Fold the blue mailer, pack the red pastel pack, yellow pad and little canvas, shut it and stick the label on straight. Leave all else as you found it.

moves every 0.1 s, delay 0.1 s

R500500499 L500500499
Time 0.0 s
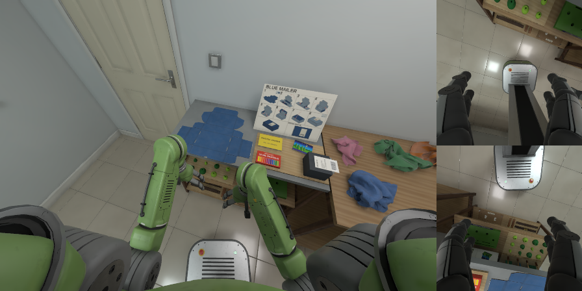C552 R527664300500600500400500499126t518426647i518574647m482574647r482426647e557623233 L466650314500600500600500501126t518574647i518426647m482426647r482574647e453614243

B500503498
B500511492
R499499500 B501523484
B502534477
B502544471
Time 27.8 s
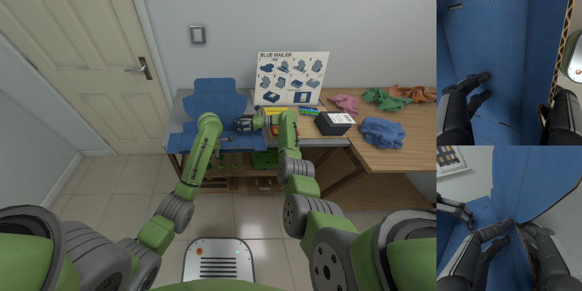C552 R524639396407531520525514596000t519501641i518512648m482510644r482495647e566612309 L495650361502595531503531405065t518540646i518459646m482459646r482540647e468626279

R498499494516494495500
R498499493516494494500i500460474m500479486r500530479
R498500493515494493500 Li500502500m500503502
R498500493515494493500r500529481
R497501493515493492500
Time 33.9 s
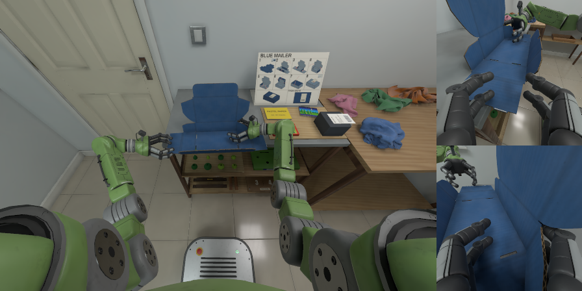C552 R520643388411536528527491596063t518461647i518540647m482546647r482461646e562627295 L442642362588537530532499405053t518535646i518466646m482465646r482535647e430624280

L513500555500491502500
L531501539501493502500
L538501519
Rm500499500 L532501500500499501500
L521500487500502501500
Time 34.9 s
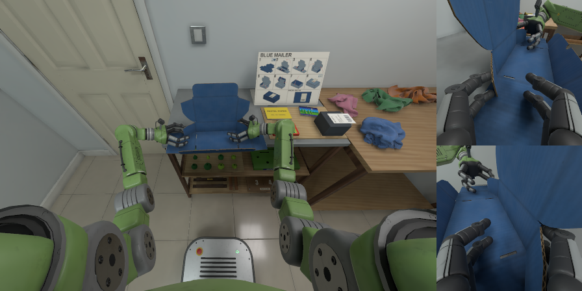C552 R520642387411536528527491596062t518461647i518539647m482546647r482461646e562626295 L458641376587538532534501406056t518535646i518463647m482465646r482535647e434624287

L524501495e510504495
L526501499499502499500i500502500e510504496
L526500501i500502500e510504498
L525500502500500500500i500502500
L522500504
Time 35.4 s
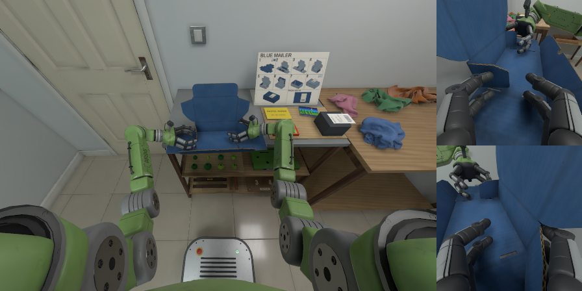C552 R520642388411536528527491596062t518461647i518539647m482546647r482461647e561626295 L470641373589537527529500404054t518535646i518465646m482465646r482535647e439626284

L520501507500499500500
Rm500501500 L516501508500498500500
Ri500497499 L509501507500497500500
L504501505i500499500
Li500498501
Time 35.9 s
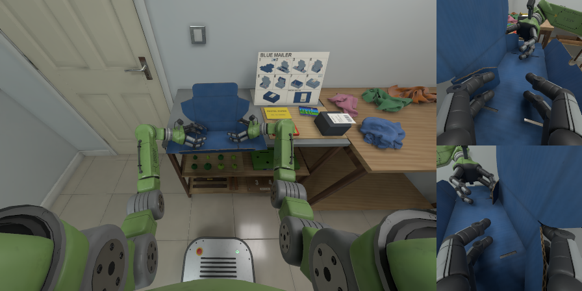C552 R520642388411536528527491596062t518461647i518539647m482546647r482461647e561626295 L479641377588538530532500405052t518535646i518467646m482465646r482535647e443627284

L490500497500501500500
L472500489500503500500
L458500487500504500500i500498500
Ri500496500m500499500 L452501489
L451500491
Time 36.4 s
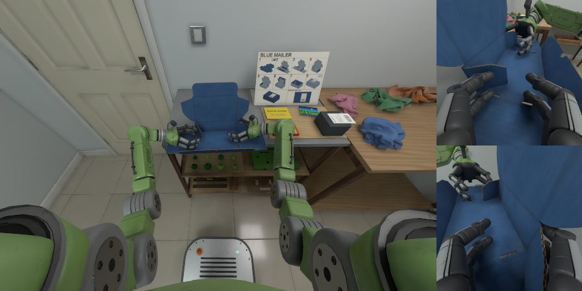C552 R520642388411536528527491596063t518461647i518540646m482546647r482461647e561626295 L471641374588538528530501405053t518535646i518466647m482465646r482535647e439626284

L452500490
L457500483
Ri500495500r500499501 L466500473i500501500
L477501463
L486501456
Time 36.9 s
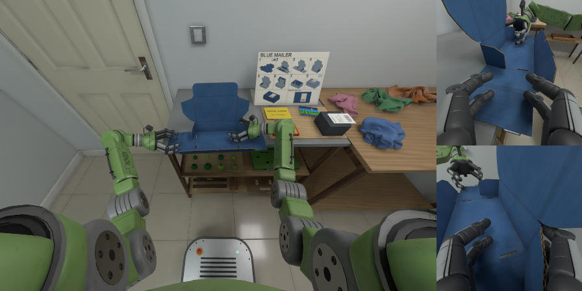C552 R520642387411536528527491596062t518461647i518539647m482546647r482461647e562626295 L446641364589537527529501404055t518535646i518464647m482465646r482535647e431624282

Rr500500501 L492500463
Ri500496499 L497500482
hold
Ri500495499r500499501
hold
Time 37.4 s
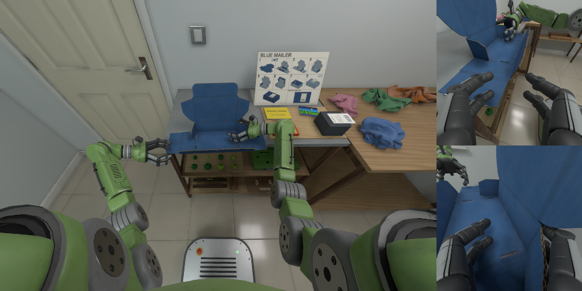C552 R520642388411536529527491596062t518461647i518539647m482546647r482461646e561626295 L442641350588538527529501404054t518535646i518465647m482465646r482535647e433625272

hold
L517500501
Re498504495 L533500504e515512493
L535501514
L526501524
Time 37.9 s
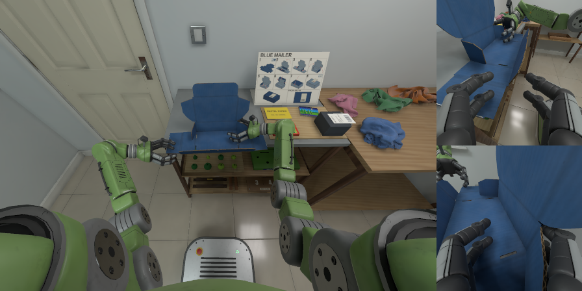C552 R520642388411536528527491596062t518461647i518539646m482546647r482461646e562626295 L449641351589538527529500404054t518535646i518465647m482465646r482535647e436627271

Ri500496500m500501500 L515500528
Rr500500502 L508500527
L507500525t500499500
L510501523t500498500
L516501517
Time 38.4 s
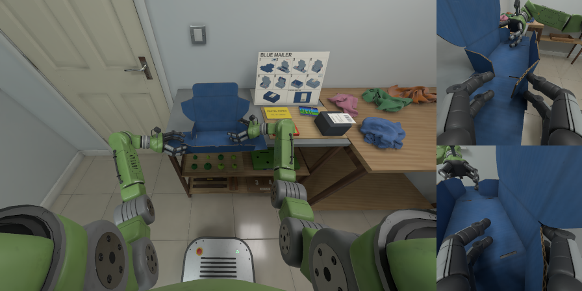C552 R520642388411536529527491596062t518461647i518539647m482546647r482461646e562626295 L458641364589538526528500404055t518536646i518465647m482465646r482535647e436626280

L522500511
L525500507t500498501
Rm500499500 L526500504
L525501502
L518500501
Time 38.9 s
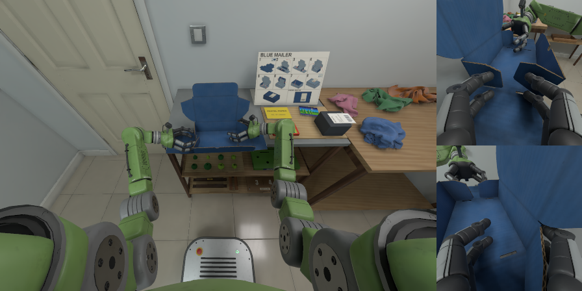C552 R520642388411536528527491596062t518461647i518539647m482546647r482461647e561626295 L469641370589538526528500404052t518533647i518465647m482465646r482535647e439627282

L491500501t500501500
L463500500500501500500
L449496494500505500500t500502499
L448492487500509500500
L450490482500512500500
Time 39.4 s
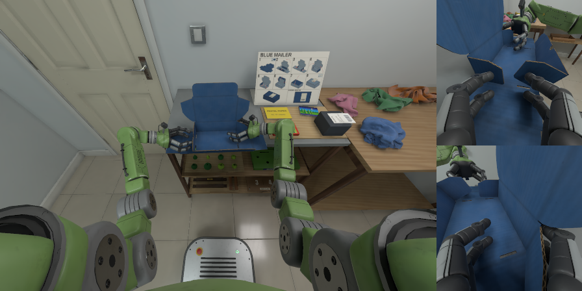C552 R520642388411536528527491596062t518461647i518539647m482546647r482461647e561626295 L460640369589538524526500403053t518534647i518465647m482465646r482535647e435624284

L453490480501513501500
Re498505496 L463493481507512503500e479468508
Re498506495 L474497483514511505500e488470500
Re498507495 L487501484520509506500e498483491
L495504486523508507500e505499485
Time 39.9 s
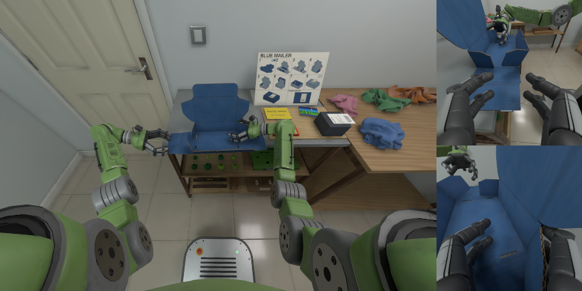C552 R520643387411536528527491596062t518461647i518539647m482546647r482461647e562627295 L439637358591539510506512401054t518535646i518465647m482465646r482535647e424611288

L499505487524507507500e507507483
Re498505495 L499505489524507506500e508506482
L499506488524506506500e508509482
Rm500501500 L498506488524506506500e508512481
Re498506495 L499506488524506506500e508516482
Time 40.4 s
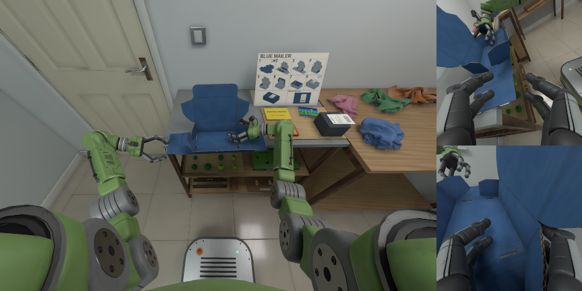C552 R520643388411536528527491596062t518461647i518539647m482546647r482461647e561628295 L437640351588545518490553416054t518535646i518465647m482465646r482535647e428614279

Re498503495 L499505489524506506500e508518483
Ri500497499 L499506489524506506500
L499506488524507506500
L498506488524507506500
Rm500499500r500499501 L498506488524506506500
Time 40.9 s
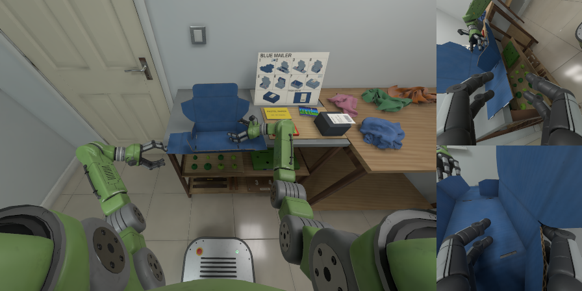C552 R520643388411536528527491596062t518461647i518539647m482546647r482461647e561627295 L436642345585545528475580445054t518535646i518465647m482465646r482535647e433622269

L499506488524506506500
Ri500496500 L500509489523506505500
L501520492520504499500
L503533495515503492500
L506546498509501486500
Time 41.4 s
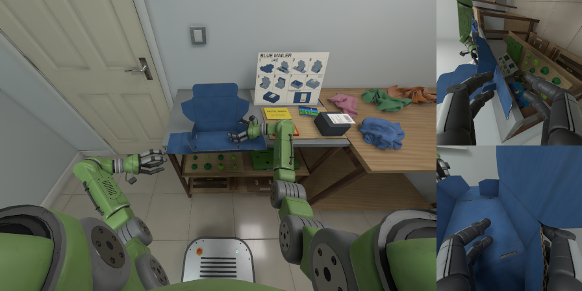C552 R520643388411536528527491596063t518461647i518539646m482546647r482461646e561627295 L436647339584538539463592490054t518535646i518465647m482465646r482535647e437630261

L507549501504500483500
L505533502501500488500
hold
L501501500499499500500
hold
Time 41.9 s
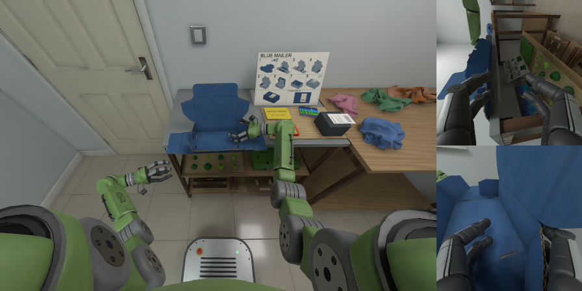C552 R520643387411536528527491596062t518461647i518539647m482546647r482461646e562627295 L438664339590515540483599500054t518535646i518465647m482465646r482535647e435636262

hold
hold
hold
Ri500495500 L500501502
hold
hold
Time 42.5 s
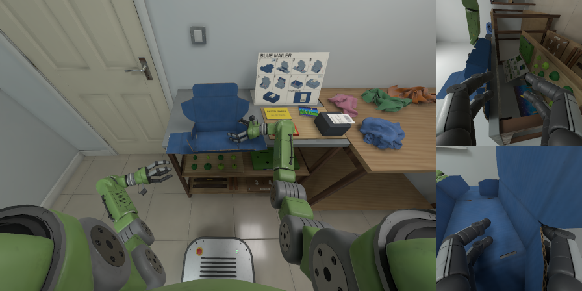C552 R520643388411536528527491596062t518461647i518539647m482546647r482461646e561627295 L438664339590516540483599499054t518535646i518465647m482465646r482535647e436636262

hold
L498500525500501500500
Ri500495499 L497499546
L498490537
L501482513500499499500
Rm500501500 L505475501500499498500
